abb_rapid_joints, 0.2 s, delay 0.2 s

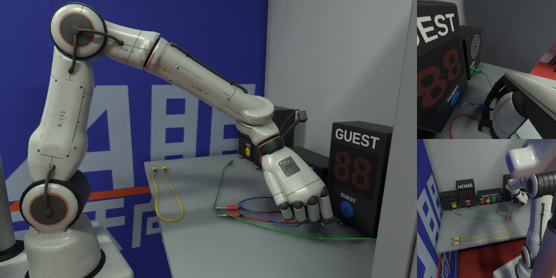R joints 24 8 113 -55 52 111, 560 -323 30, 44 -2 -90, -37 -91 -17, 0, tips 25 50 155, 26 79 157, 9 64 90, -14 61 80, -31 59 72. Torso joints 359. Base. Camera -2 -652 363, 58 79 -22, 80 -59 0
MoveAbsJ [24.2,7.5,113.2,-55.0,51.5,111.3], vmax, fine, tool0;
g_MoveTo 0.1;
Set_thumb [24.9,49.9,154.6];
Set_index [26.3,79.0,157.3];
Set_middle [9.2,63.5,89.5];
Set_ring [-14.2,60.8,79.9];
Set_little [-31.0,59.2,72.4];
Set_torso [358.6];
Set_base [0.0,0.0,0.0];

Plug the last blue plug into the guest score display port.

MoveAbsJ [23.6,11.5,108.2,-55.9,53.0,111.6], vmax, fine, tool0;
g_MoveTo 0.3;
Set_thumb [25.6,53.3,153.3];
Set_index [26.3,74.7,154.9];
Set_middle [9.2,63.5,91.4];
Set_ring [-14.2,59.8,81.9];
Set_little [-30.1,58.2,74.2];
